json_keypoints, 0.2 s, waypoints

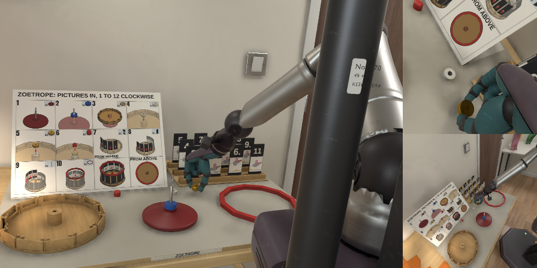R 569 248 39, 1 0 -100, 66 75 0, 11, tips 15 28 124, 16 63 125, 6 45 63, -10 43 56, -22 42 50. Base. Camera -407 314 460, 96 -7 -26, -5 -100 8
{"arm": {"points": [567.8, 247.9, 159.0, 558.5, 236.4, 39.0, 578.6, 259.4, 39.1], "thumb": [15.2, 28.2, 124.0], "index": [15.8, 63.0, 125.3], "middle": [6.3, 44.6, 62.7], "ring": [-10.1, 43.4, 55.8], "little": [-21.9, 41.9, 50.4]}, "base": [0.0, 0.0, 0.000]}

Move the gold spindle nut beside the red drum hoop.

{"arm": {"points": [568.1, 246.7, 148.1, 562.3, 239.0, 28.1, 575.4, 254.1, 28.2], "thumb": [15.9, 42.2, 120.4], "index": [17.3, 49.6, 121.4], "ring": [-10.2, 43.6, 55.6], "little": [-21.5, 41.9, 50.4]}}
